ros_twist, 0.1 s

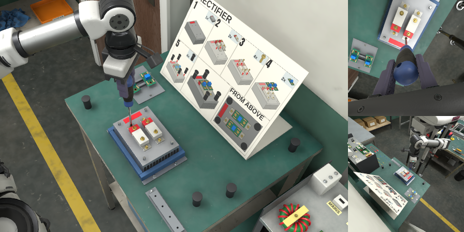R 546 302 236, -2 1 -100, -64 -77 0, 33. Base. Camera 429 -288 906, 23 55 -80, 93 -38 0

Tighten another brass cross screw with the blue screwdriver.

twist: {linear: {x: -0.006, y: -0.001, z: 0.000}, angular: {x: -0.01, y: 0.00, z: -2.16}}
gripper: {position: 0.024}
cmd_vel: {linear: {x: 0.000, y: 0.000}, angular: {z: 0.00}}
